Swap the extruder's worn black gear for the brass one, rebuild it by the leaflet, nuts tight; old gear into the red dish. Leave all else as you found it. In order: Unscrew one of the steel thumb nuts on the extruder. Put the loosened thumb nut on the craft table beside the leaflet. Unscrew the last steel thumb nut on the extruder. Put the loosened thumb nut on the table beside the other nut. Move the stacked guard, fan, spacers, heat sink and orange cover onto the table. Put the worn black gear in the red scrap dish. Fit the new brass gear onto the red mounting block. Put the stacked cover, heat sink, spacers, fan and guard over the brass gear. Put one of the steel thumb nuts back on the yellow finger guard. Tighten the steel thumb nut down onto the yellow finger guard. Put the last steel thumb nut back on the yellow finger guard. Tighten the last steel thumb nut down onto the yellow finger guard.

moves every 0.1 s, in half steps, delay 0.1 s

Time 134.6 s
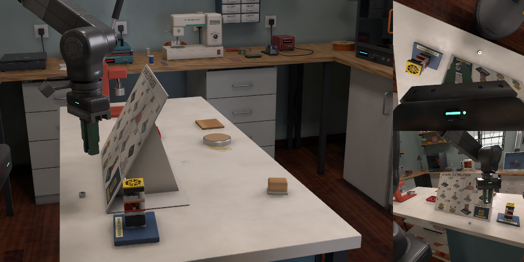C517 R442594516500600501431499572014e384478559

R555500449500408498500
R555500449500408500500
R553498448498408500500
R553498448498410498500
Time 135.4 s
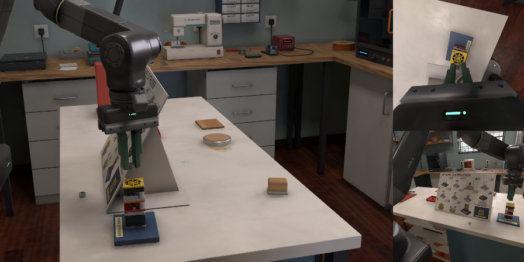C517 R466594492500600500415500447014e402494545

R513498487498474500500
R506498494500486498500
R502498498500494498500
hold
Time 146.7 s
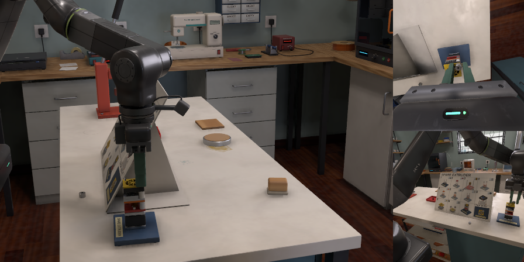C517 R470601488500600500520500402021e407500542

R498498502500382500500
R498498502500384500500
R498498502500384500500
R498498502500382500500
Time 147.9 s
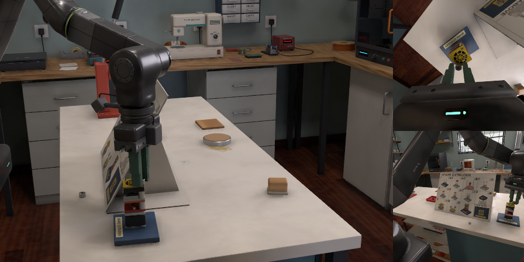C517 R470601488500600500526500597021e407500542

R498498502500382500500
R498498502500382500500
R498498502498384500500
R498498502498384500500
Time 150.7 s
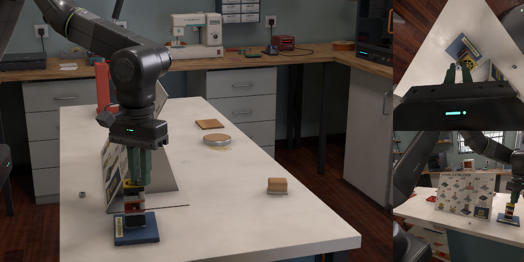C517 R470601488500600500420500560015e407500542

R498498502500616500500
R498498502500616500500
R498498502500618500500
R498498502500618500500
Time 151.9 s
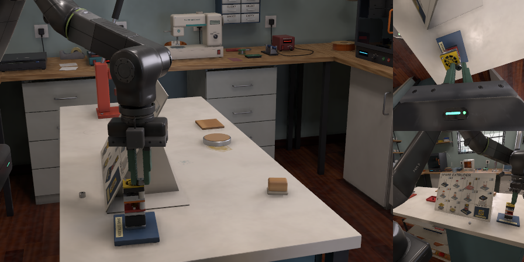C517 R470601488500600500598500482015e407500542

R498498500498616500500
R498498500498616500500
R498498500500618500500
R498498502500618500500
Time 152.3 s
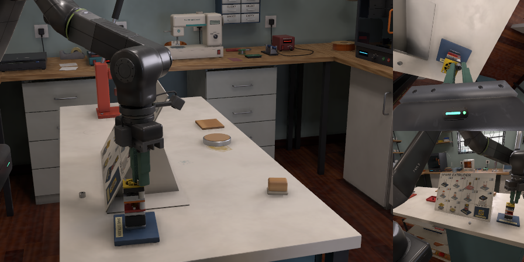C517 R470601488500600500548500412015e407500542

R498498502498610500510
R498498502498570500506
R498498502500528500500
hold
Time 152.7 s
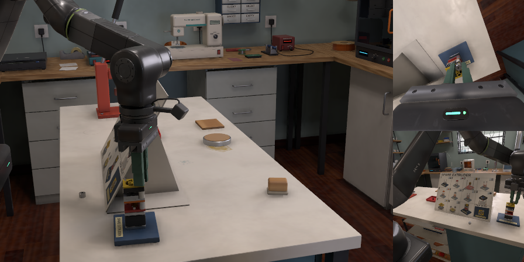C517 R470601488500600500475500403023e407500542

R498498500500492500500
R498498502498450498500
R498498502498406498500
R498498502500386500500
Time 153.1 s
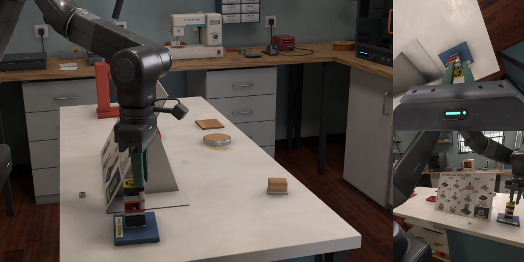C517 R470601488500600500488500401021e407500542

R498498502500384502500
R498498502500384500500
R498498502500384500500
R496498502500382500500
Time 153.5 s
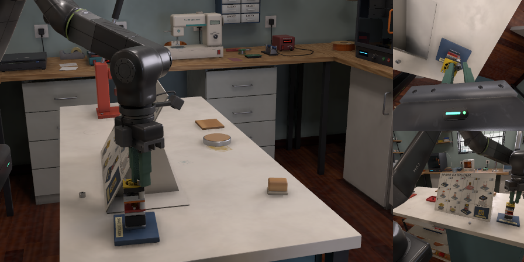C517 R470601488500600500569500427021e407500542

R498498502500382500500
R498498502500384500500
R498498502500384500500
R498498502500382500500
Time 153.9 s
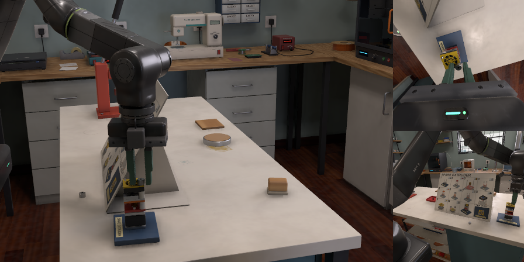C517 R470601488500600500600500508021e407500542

R498498500500382500500
R498498500500384500500
R498498502500384500500
R498498502498382500500
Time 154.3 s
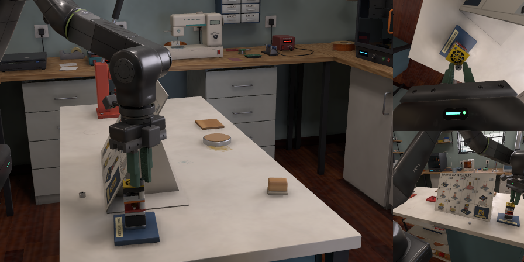C517 R470601488500600500556500583021e407500542

R498498502498382500500
R498496502500384500500
R498498502500384500500
R498498502500384500500
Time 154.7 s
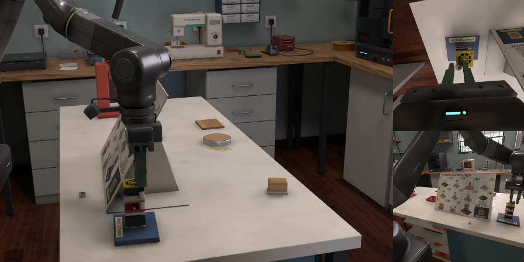C517 R470601488500600500471500596021e407500542

R498498502500382500500
R498498502500382500500
R498498500500384500500
R498498502500384500500
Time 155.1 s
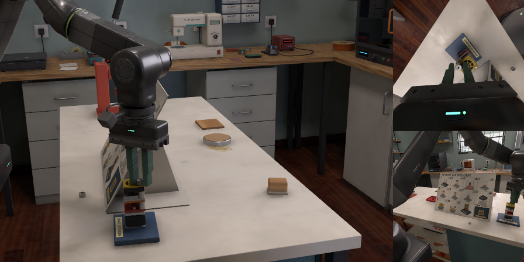C517 R470601488500600500407499537021e407500542

R498498502500382498500
R498496502500382498500
R498496500498392500489
R498498502498430500500
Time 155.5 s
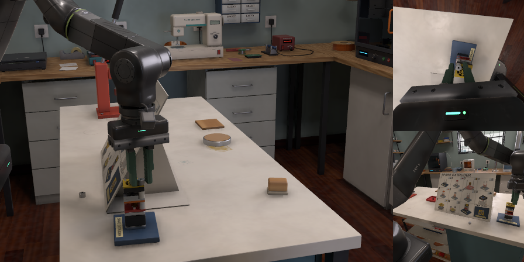C517 R470601488500600500413500451021e407500542

R498498502500472500500
hold
R498498502500498500500
hold
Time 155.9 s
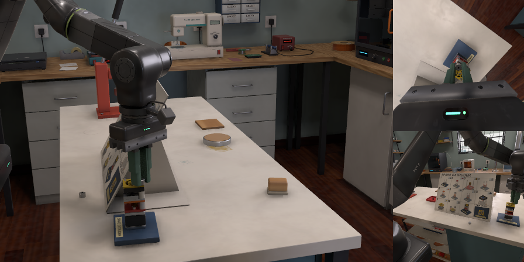C517 R470601488500600500433500426014e407500542

hold
R498500502500500500495
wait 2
R498500502500550500500
R498500502500600500500
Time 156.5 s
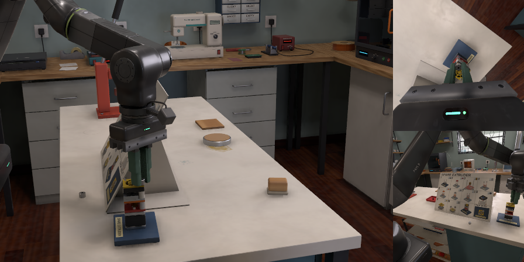C517 R470601488500600500430500429014e407500542

R498500502500616500500
R498500502500618500500
R498500502500618500500
R498500502500618500500
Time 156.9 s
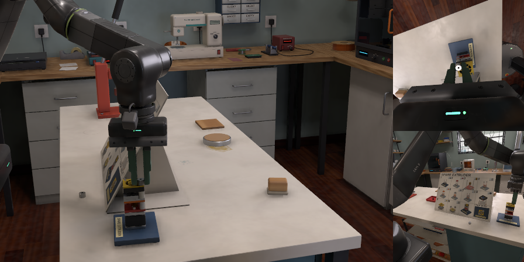C517 R470601488500600500400500508014e407500542

R498500502500618500500
R498500502500618500500
R498500502500618500500
R498500502500618500500
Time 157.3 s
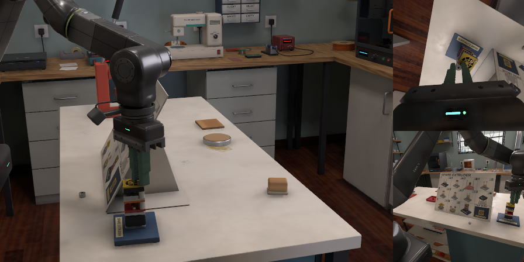C517 R470601488500600500444500583014e407500542

R498500502500618500500
R498500502500618500500
R498500502500618500500
R498500502500618500500
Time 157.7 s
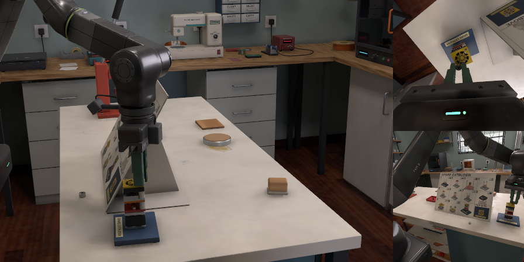C517 R470601488500600500530500595014e407500542

R498500500500618500500
R498500500500616500500
R498500500500616500500
R498500500500618500500
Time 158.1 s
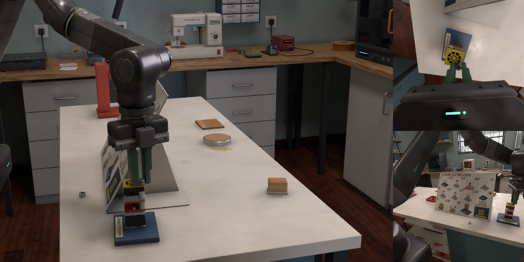C517 R470601488500600500593500537014e407500542

R498500500500618500500
R498500500498618500500
R498500500498618500500
R498500500500618500500
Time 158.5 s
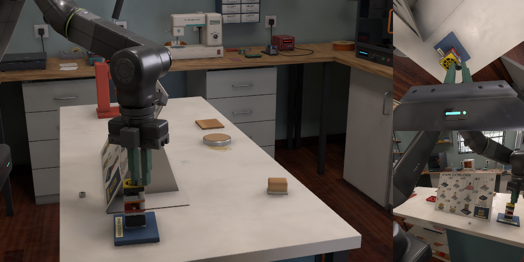C517 R470601488500600500587500451014e407500542

R498500500500618500500
R498500500500618500500
R498500500500618500500
R498498500498610500510
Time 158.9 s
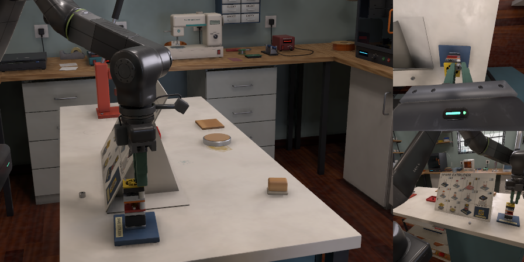C517 R470601488500600500516500401014e407500542

R498498502498570500507
R498498502500528500500
hold
R498498502500494500500
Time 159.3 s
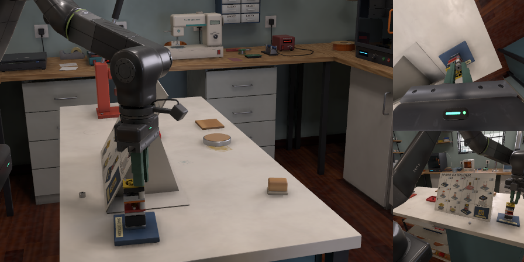C517 R470601488500600500472500404021e407500542

R498498502500450500500
R498498500500406498500
R498498500500386498500
R498498502498384500500
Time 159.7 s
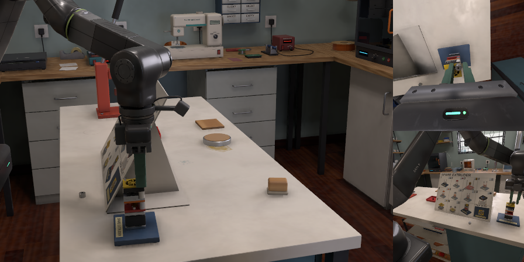C517 R470601488500600500520500402021e407500542

R498498502498384500500
R498498502500382500500
R496498502500382500500
R498498502500384500500
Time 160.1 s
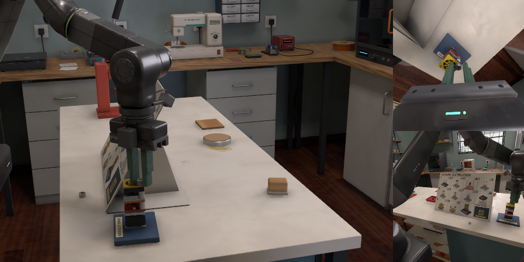C517 R470601488500600500589500454021e407500542

R498498502500384500500
R498498502500382500500
R498498502500382500500
R498498502500384500500
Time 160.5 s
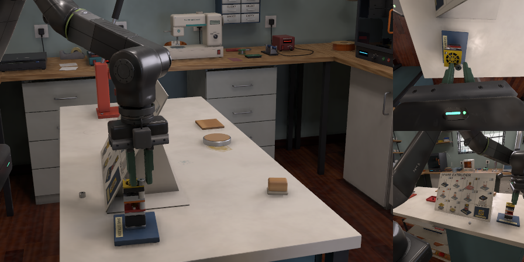C517 R470601488500600500592500540021e407500542

R498498502500384500500
R498498500498382500500
R498498500498382500500
R498498502500384500500
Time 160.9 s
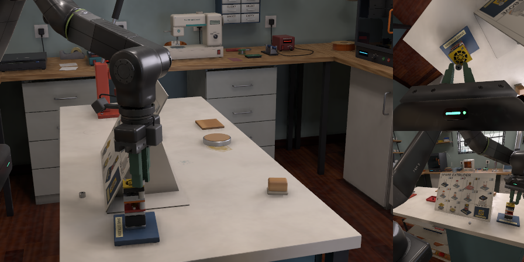C517 R470601488500600500526500597021e407500542

R498498502500384500500
R498498502500382500500
R498498502498382500500
R498498502498384500500
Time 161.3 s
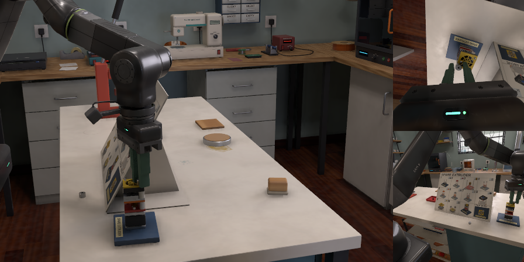C517 R470601488500600501441499581021e407500542

R498496502500384500500
R498498502500382500500
R498498502500382500500
R498498502500384500500
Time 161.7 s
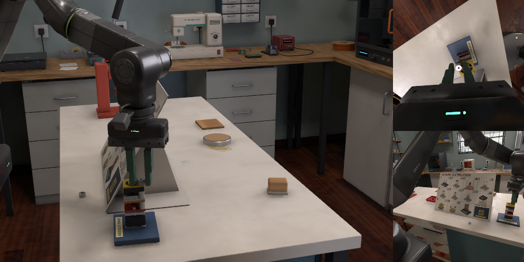C517 R470601488500600500400500505021e407500542

R498498502500384500500
R498498500500390500489
R498498502500430498500
R498498502500472498500
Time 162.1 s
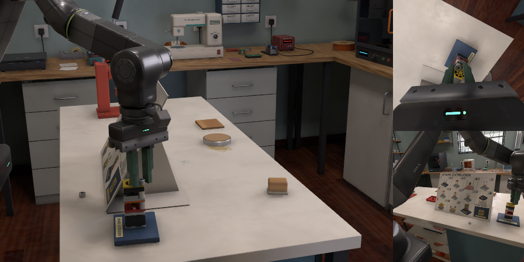C517 R470601488499600500429500430019e407500542

hold
hold
R498498502500500500495
R498498502500500500504
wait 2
R498498502500550500500
R498498502500600500500
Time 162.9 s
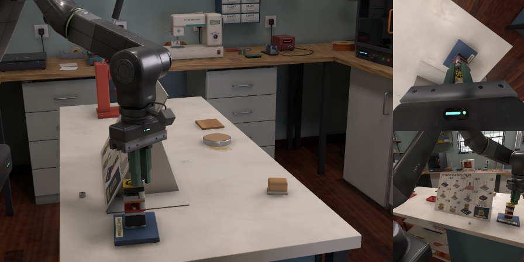C517 R470601488500600500433500426015e407500542

R498498502500616500500
R498498502500616500500
R498498502500616500500
R498498502500616500500
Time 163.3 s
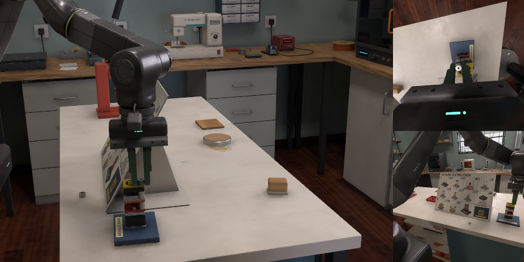C517 R470601488500600500400500498015e407500542

R498498502500618500500
R498498502500618500500
R498498502500616500500
R498498502500616500500
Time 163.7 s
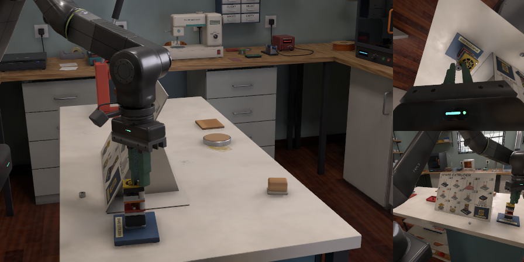C517 R470601488500600500436500577015e407500542

R498498502500618500500
R500498502500618500500
R500498502500616500500
R500498502500616498500
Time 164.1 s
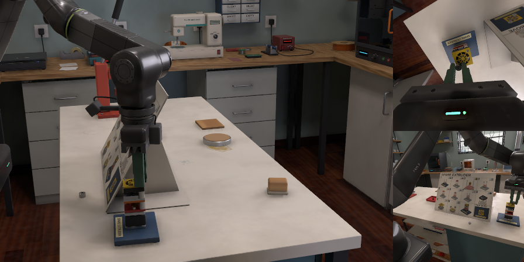C517 R470601488500600500519500598015e407500542

R500498500500618498500
R498498500500618498500
R498498500500616500500
R498498500500616500500
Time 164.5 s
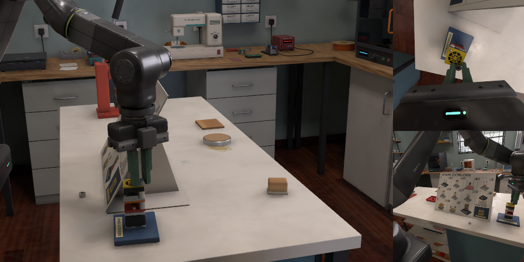C517 R470601488500600500588500547015e407500542

R498498500500618500500
R498498500498618500500
R498498500498618500500
R498498500500616500500
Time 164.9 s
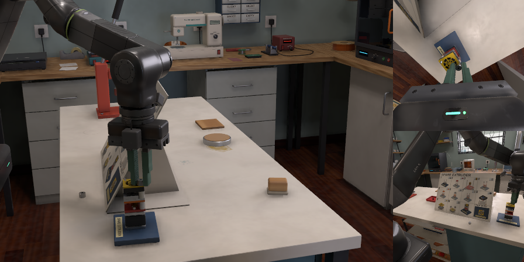C517 R470601488500600500592500460015e407500542

R498498500500616498500
R498498500498618500500
R498498500498618500500
R498498502500610500510
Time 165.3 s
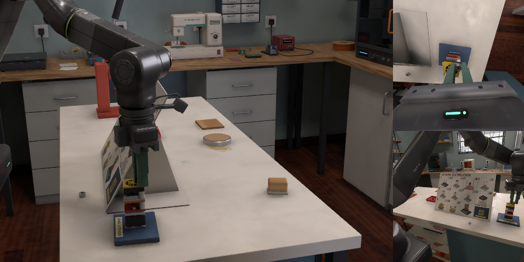C517 R470601488500600500527500404015e407500542

R498496502500570500506
R498496502498528500500
hold
R498498502500492500500
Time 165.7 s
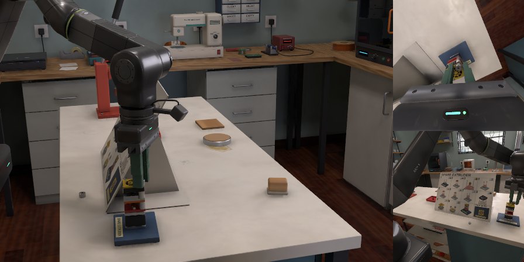C517 R470601488500600500473500404025e407500542

R498500502500450500500
R498500502500408500500
R498498502500388500500
R498496502500384500500
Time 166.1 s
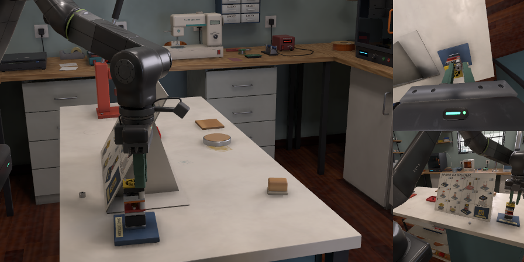C517 R470601488500600500508500400021e407500542

R498498502500384500500
R498498502500386500500
R498498502500386500500
R496498502500384500500
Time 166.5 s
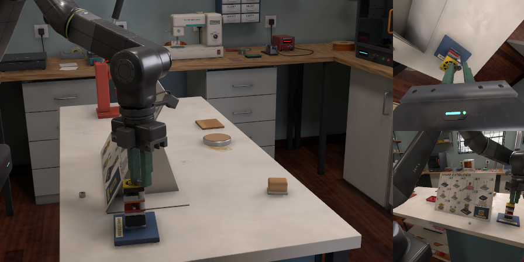C517 R470601488500600500582500443021e407500542

R496498502500384500500
R498498500500384500500
R498498500500384500500
R498498502500384500500
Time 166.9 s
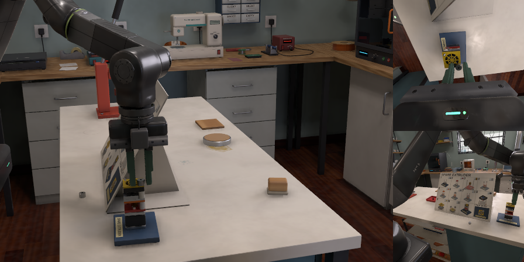C517 R470601488500600500596500527021e407500542

R498498502500384500500
R498498502500386500500
R498498502500386500500
R498498502500384500500
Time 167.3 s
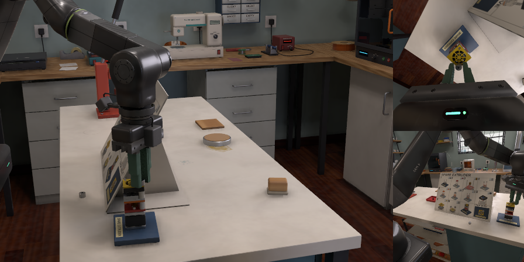C517 R470601488500600500540500592021e407500542

R498498502498384500500
R498498502498384500500
R498496502500384500500
R498498502500384500500
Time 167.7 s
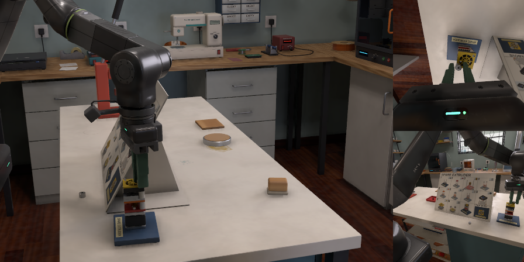C517 R470601488500600500455500589021e407500542

R498498500500386500500
R498498502500386500500
R498498502500384500500
R498498502500384500500
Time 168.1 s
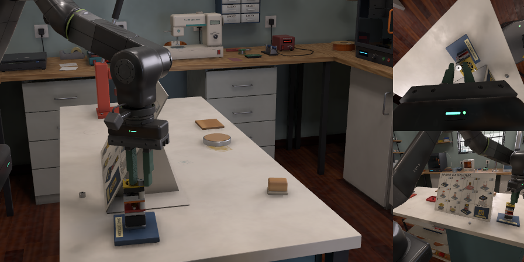C517 R470601488499600500402499522021e407500542

R498498502500384498500
R498498502500392498487
R498496500500430500500
R498498500500472500500
